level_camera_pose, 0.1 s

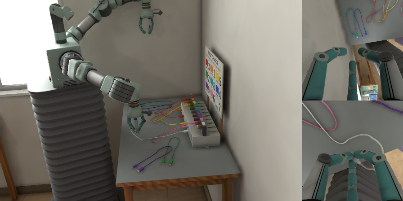R -131 800 1481, 2 100 2, -84 2 -55, 7, tips 0 -9 142, 11 5 144, -11 6 144. L -46 375 2042, 0 100 0, 37 0 -93, 30, tips 0 23 147, 20 -11 147, -20 -11 147. Camera 902, -3 39 92, 100 7 0
R467700620502600502416502445007t500500500i500500500m500500500 L488594761500600500537500407030t500500500i500500500m500500500

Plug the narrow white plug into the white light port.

R483694614519598506408520467004t500501499i478498488m522497488 L488594761500600500537500407031i501500500
